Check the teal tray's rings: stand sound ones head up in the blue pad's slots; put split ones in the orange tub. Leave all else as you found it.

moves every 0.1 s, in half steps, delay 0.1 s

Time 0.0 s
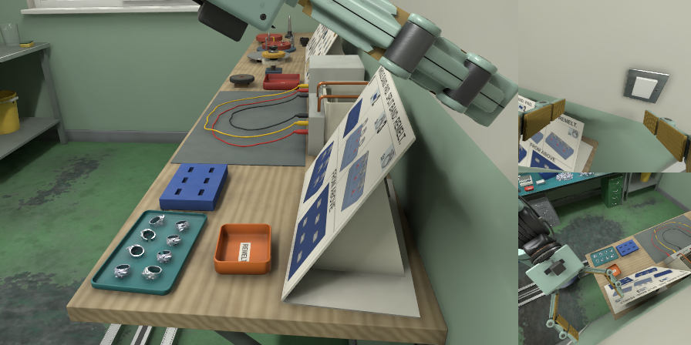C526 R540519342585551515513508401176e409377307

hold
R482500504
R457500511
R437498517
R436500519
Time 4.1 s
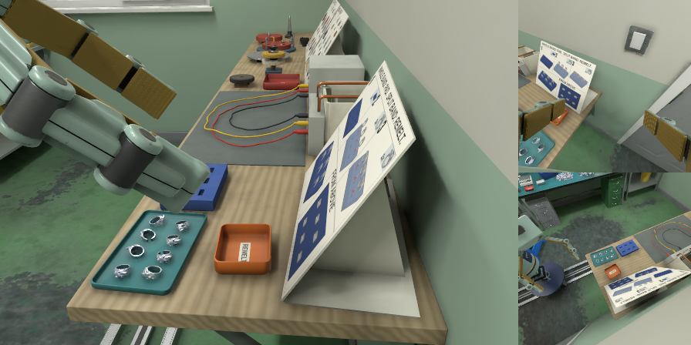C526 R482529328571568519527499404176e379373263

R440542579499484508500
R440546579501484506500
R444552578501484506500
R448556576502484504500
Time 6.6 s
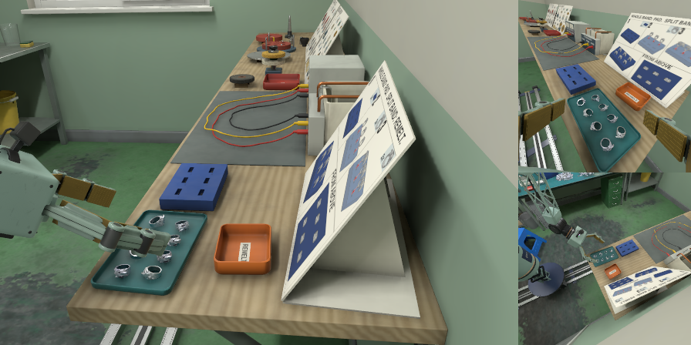C526 R450589393562559552565500424176e395421341

hold
R497502506502500500460
R495506511502500500460
R494508515500498500460
R492508517500498498460
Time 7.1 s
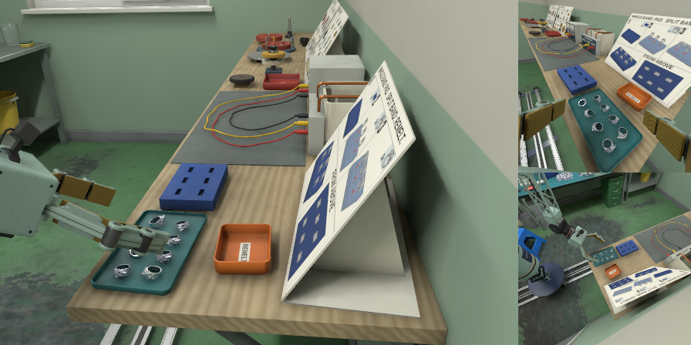C526 R450589394562559552565500424170e394422342

R488510523502498498460
R487514528502498500460
R489514525502498500460
R490514523502498500460
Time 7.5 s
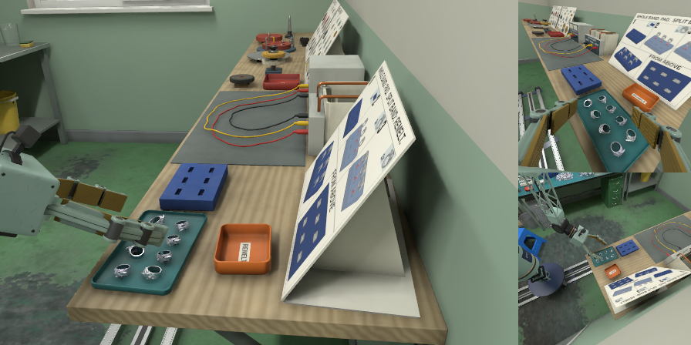C526 R447592399561558554566500425117e392425347

R492512519502498498460
R496512515502498500460
R497510510500498500460
R501510506500500500468
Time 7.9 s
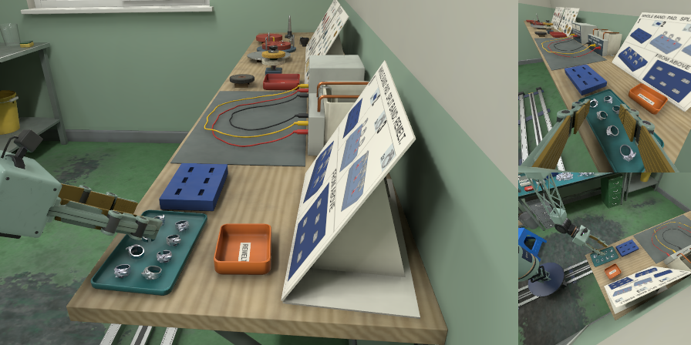C526 R446594403561557555567500426060e391429350

hold
R500502502
hold
R500500500
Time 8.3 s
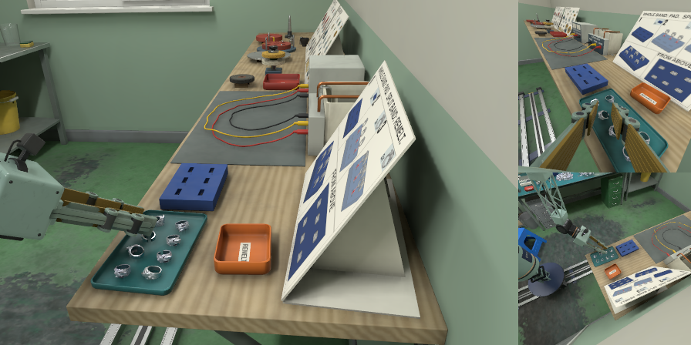C526 R446595404561557555567500425035e391429350

hold
R502508502
R504516504
R507520505
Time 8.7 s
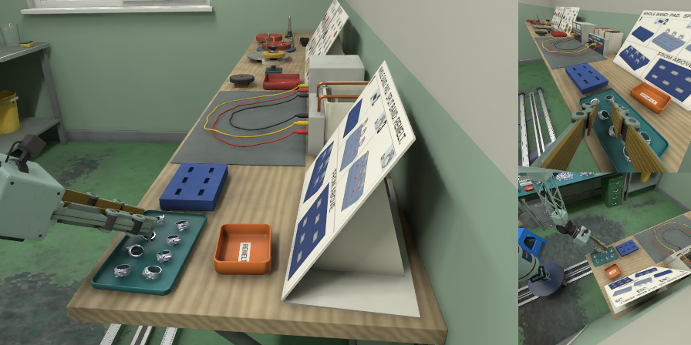C526 R446597404561557555567500425035e392430351

R507518505
R504516504
R504510502
R502504500
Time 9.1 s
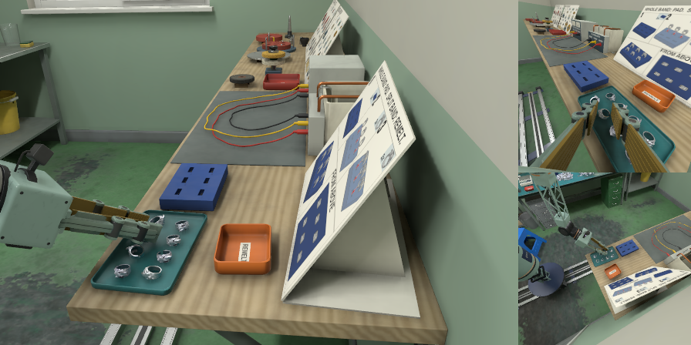C526 R447600405561557555567500425035e394434353

hold
hold
hold
R500500500498498500488
hold
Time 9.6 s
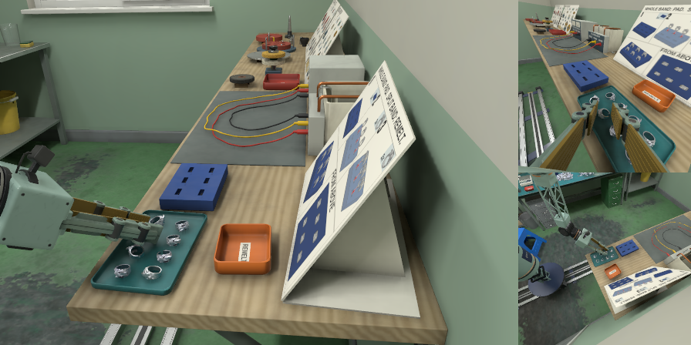C526 R447601405561557555567500425035e394434353

R500500500500500500500
hold
hold
R500500502500500500493
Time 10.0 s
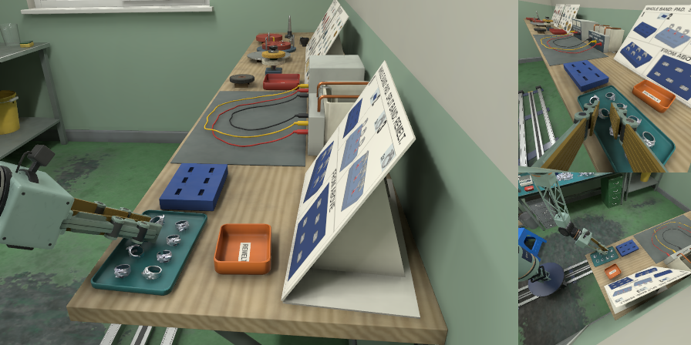C526 R447600405561557555567500426027e394434353

R500500502500500500504
R500500500
hold
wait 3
R500488500
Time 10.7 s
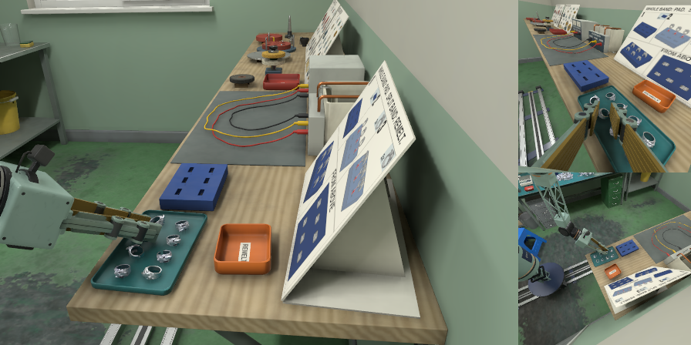C526 R447600405561557555567500426027e394434353

R502476500500502500500
R512462497498510502500
R528458495498518502500
R549462491498528502500
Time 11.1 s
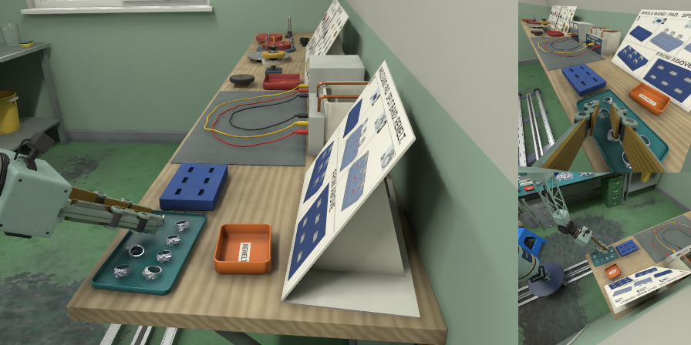C526 R450594405564558551562500422027e392427349

R571472486498534502500
R581484483496536502500
R583490483498536500500
R583496483498538498500
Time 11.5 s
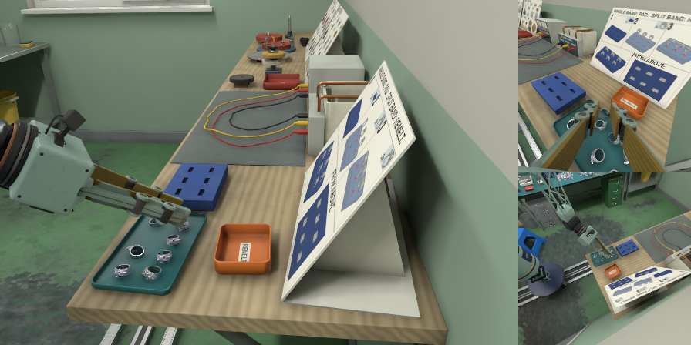C526 R466589401572560534542501409027e394424345

R585500483500538498500
R583502483500536496500
R579504484500534496500
R567508487499530494500
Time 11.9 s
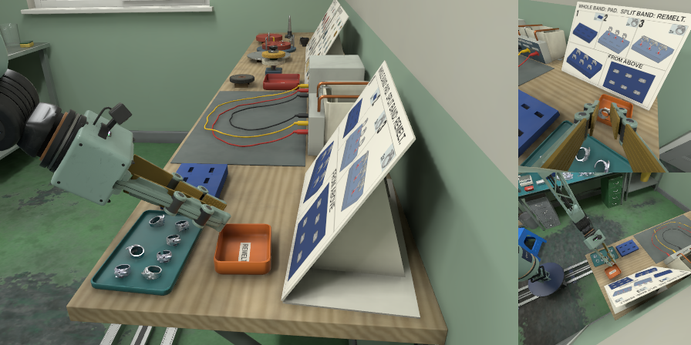C526 R484590398579560514517500401027e400429347

R551510489499524494500
R531514493499516494500
R520516496500510496500
R508510499
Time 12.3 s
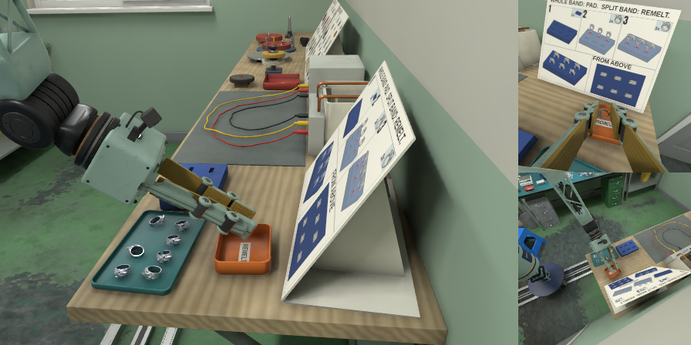C526 R492592396582558503504500400027e403435350

hold
hold
hold
R502514500502500500500
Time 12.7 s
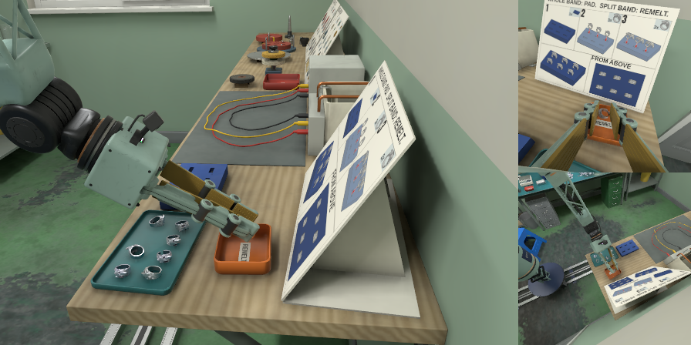C526 R492593396582557503503500400027e403436351

R502524500
R502530500
R498526500
R498522500
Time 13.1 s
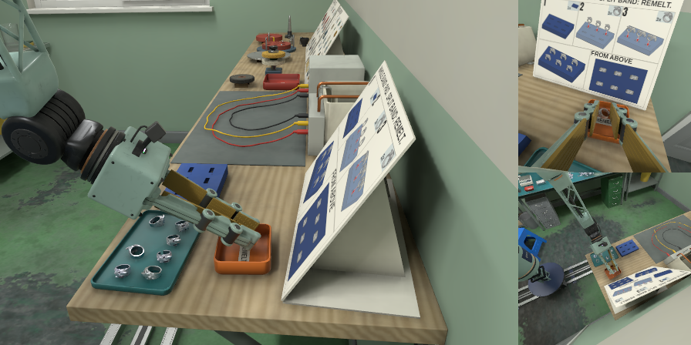C526 R493597396582557503503501400027e404439352

R500516500
R500508500
hold
hold
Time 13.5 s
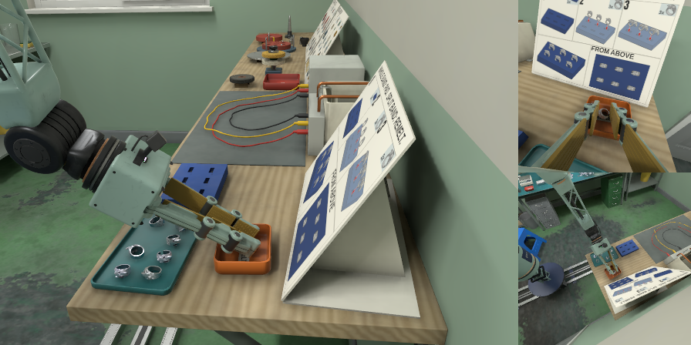C526 R492600396582557503503501400027e405442354

hold
R500500500500500500510
R500500500500500500509
hold
hold
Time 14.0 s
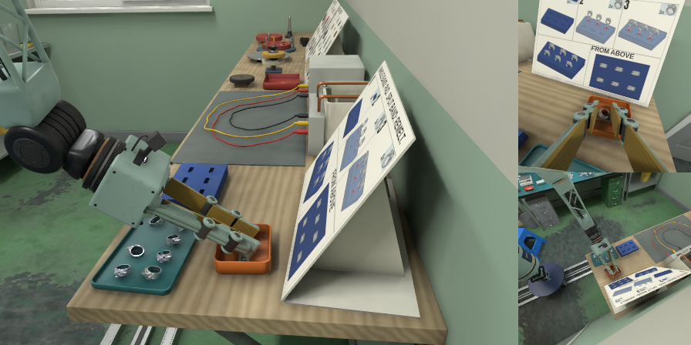C526 R492600396582557503503501400036e405442354

R498492500
R496480500
R494458499500496500500
R492438499500490500500
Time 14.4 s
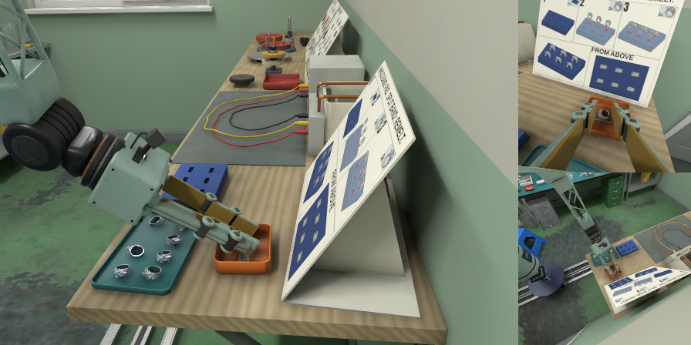C526 R492597396582557504504501400037e404438352

R471436493498484502500
R434452485498478502500
R405470480500476500500
R395486477500476500500
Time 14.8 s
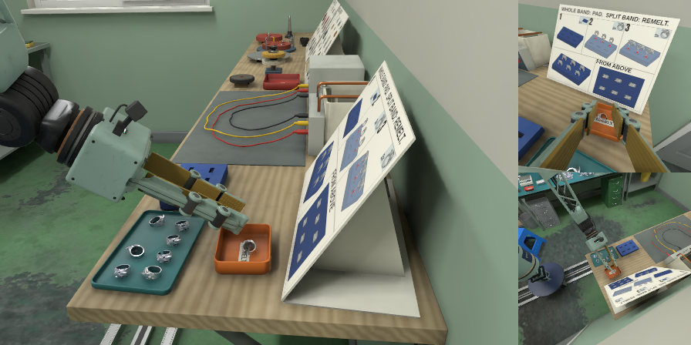C526 R485586394581558512515500401037e399427345

R395502477498476500500
R395516479498478500500
R414530487500480500500
R445544494500482500500
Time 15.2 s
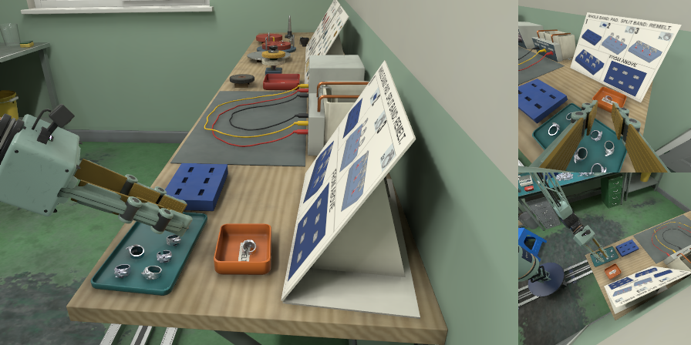C526 R460586389577557529535500406037e387422346

R478548498498488500500
R498540502498492500500
R506524503
R504510502500498502500
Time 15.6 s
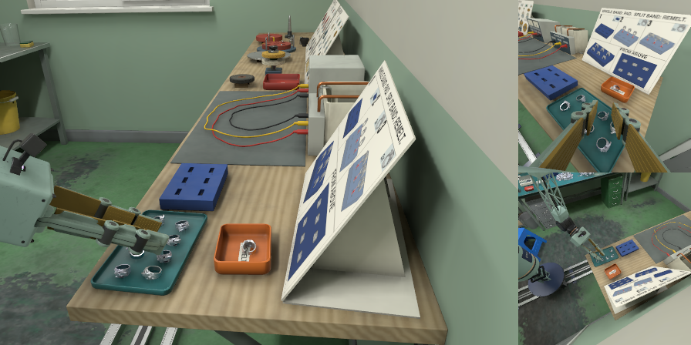C526 R455595389575557535542500409037e389429351

hold
R500500500
hold
R500500500
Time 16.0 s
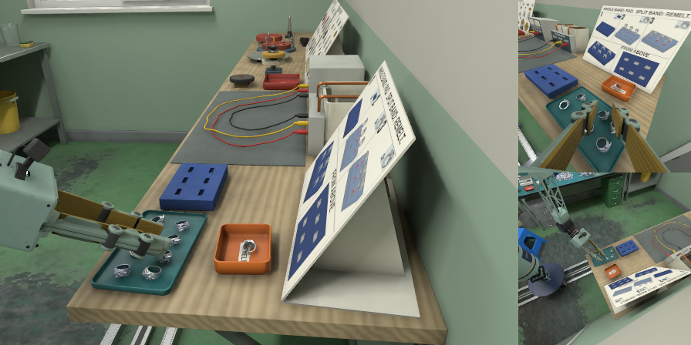C526 R455595390574557535543500410037e390429351

R500500500
R502508500
R506516501
R508518503
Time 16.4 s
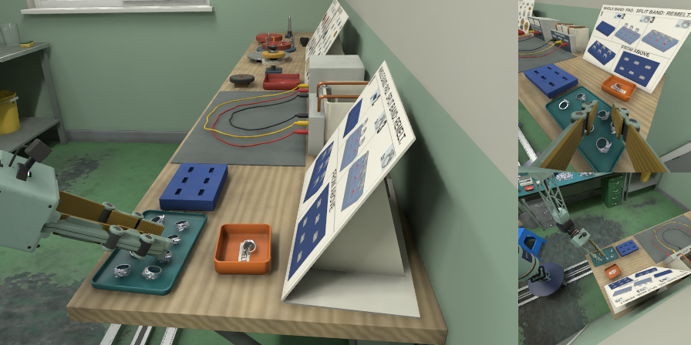C526 R456596390574557535543500410037e390431352

R508518503
R506516503
R504512502
hold
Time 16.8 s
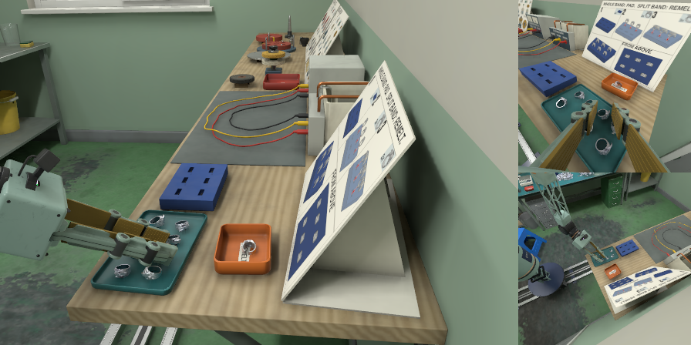C526 R458600390574557535543500410037e392434354

hold
R500500500
hold
R500500500500500500486
R500500500
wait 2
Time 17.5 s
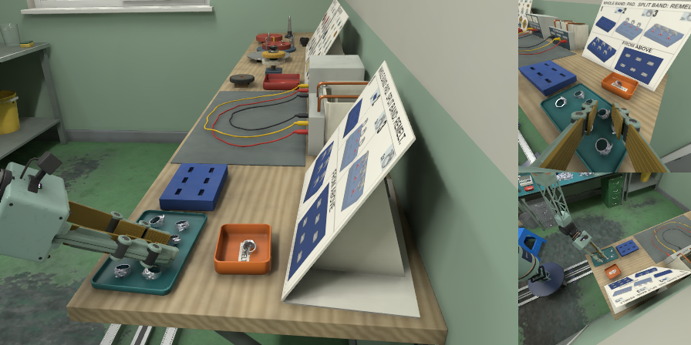C526 R458600390574557535543500410031e392434354

hold
hold
R500500500500500500492
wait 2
R500488500
R502474500
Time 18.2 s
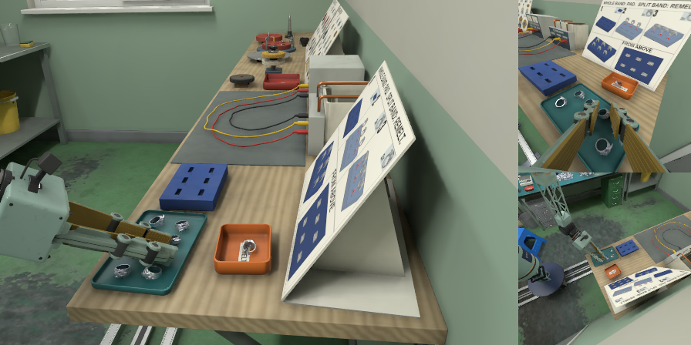C526 R458600390574557535543500410028e392434354

R510456499499506506500
R524448501495514513500
R553454502494522519500
R579466504494526523500
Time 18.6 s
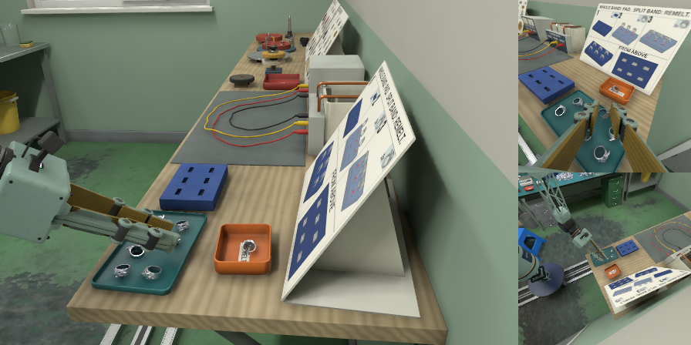C526 R461591390573561530537501407028e392422343

R593484506494528523500
R589494507494526521500
R575504506496522515500
R557508502497516510500
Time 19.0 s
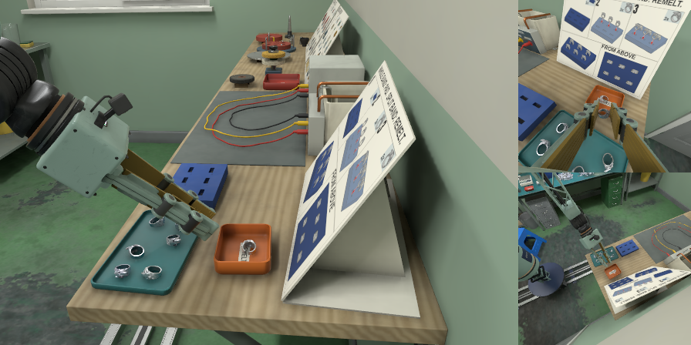C526 R480588392567574512517500401028e402420337

R532512501501510506500
R518516500500506502500
R506510501
hold
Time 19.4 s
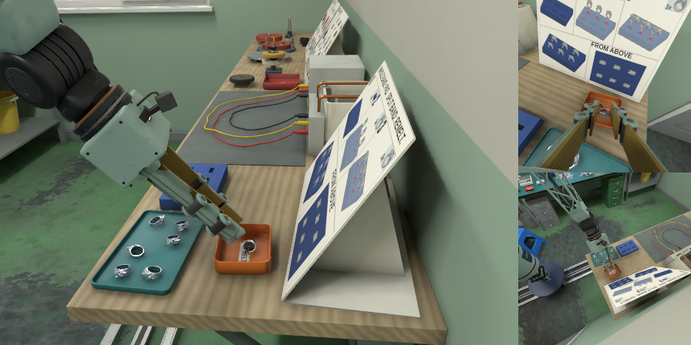C526 R487591392564577507510500401028e406422337

hold
hold
R504492500
R506486499500502500500
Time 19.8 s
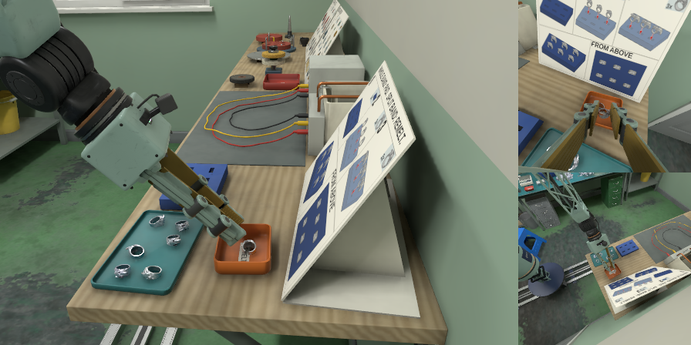C526 R487591392564576507510500401028e406422337

R506496499
R504512502
R502514502
R500506500500500500500
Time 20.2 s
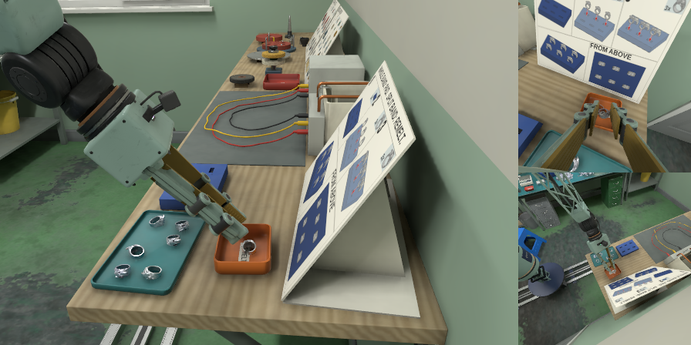C526 R488591392564577506509500400028e407423338

hold
hold
R500510500
R500522502
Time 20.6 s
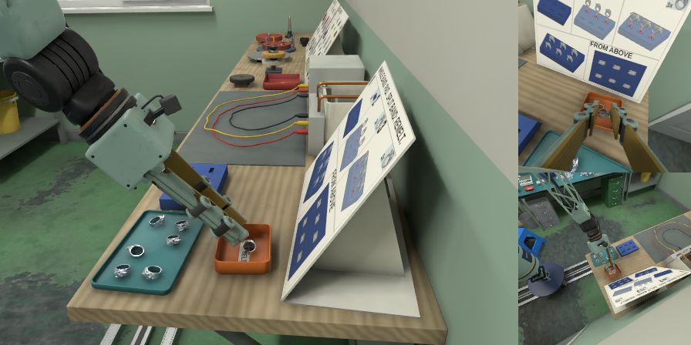C526 R488592392564577506509500400028e407423338

R500528502
R500526500
R500520500
R500516500
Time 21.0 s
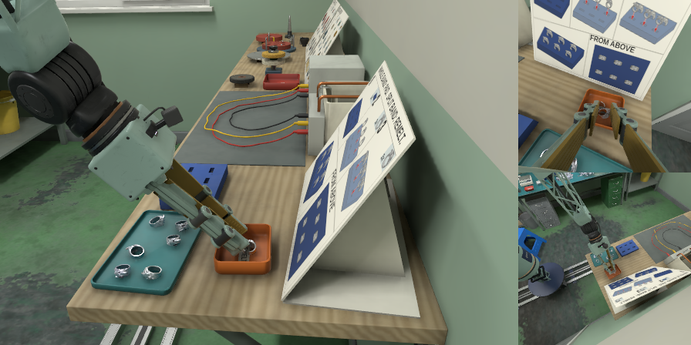C526 R488597392564577506509500400028e408427341

R500508500
hold
hold
R500500500500500500510
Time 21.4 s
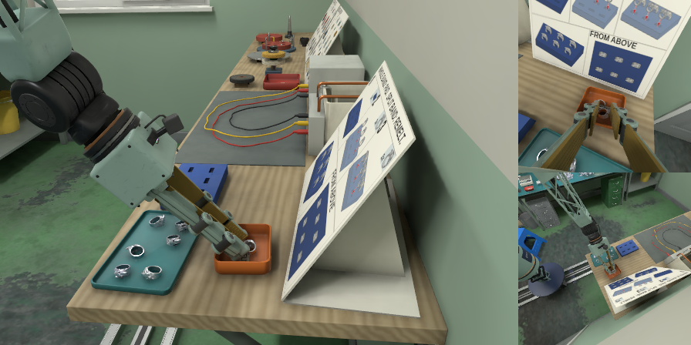C526 R488599392564577506509500400028e409428341

R500500500500500500506
hold
hold
R498494500
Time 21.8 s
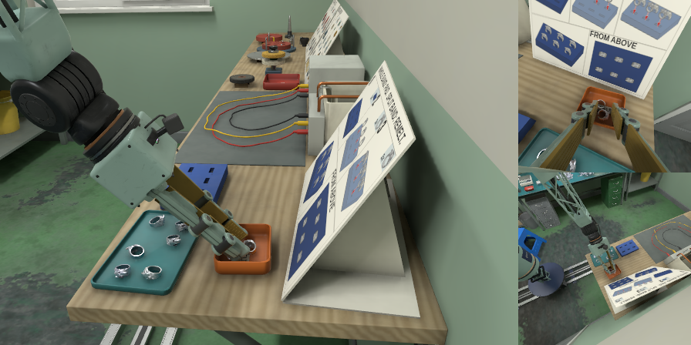C526 R488599392564577506509500400035e409428341

R496482500
R496468498500502504500
R496460498505508510500
R492458499510516515500
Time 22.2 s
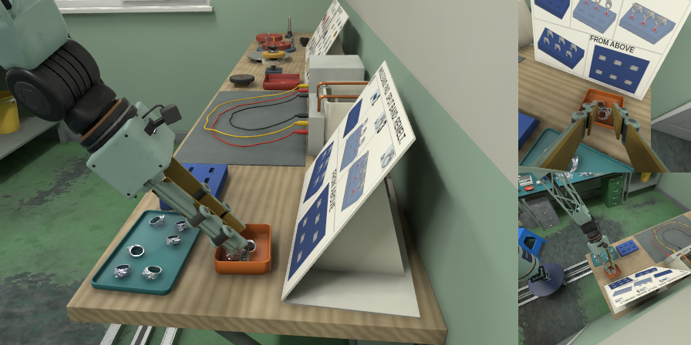C526 R487593392562578506507502400035e407423338

R478460502512520521500
R464468504513522525500
R452480503513524527500
R444490506513526527500
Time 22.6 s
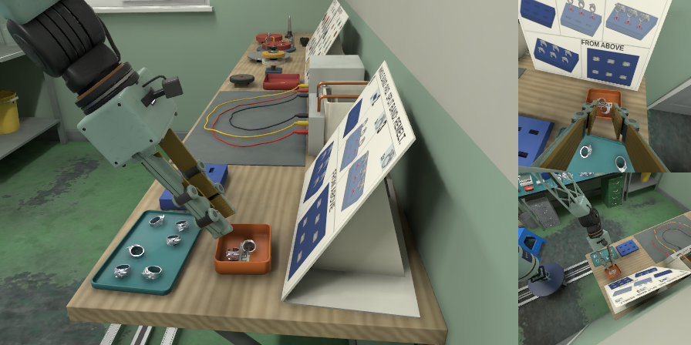C526 R482586392552585505492511401035e405417332

R442496506511528527500
R440498506509528527500
R440500506509526527500
R440502506507526527500
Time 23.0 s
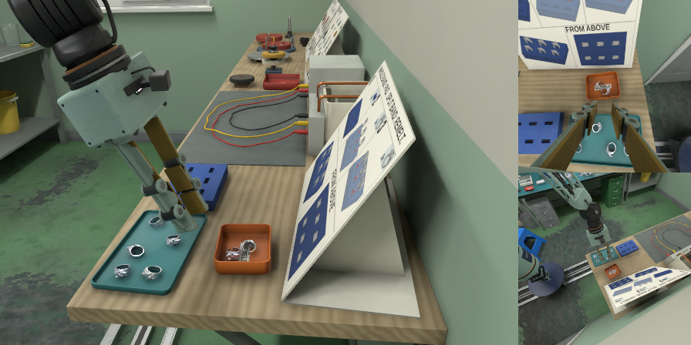C526 R469585394537593503470515406035e403413329

R442504506507528527500
R442508506505528528500
R440510502503528528500
R442514504503530528500
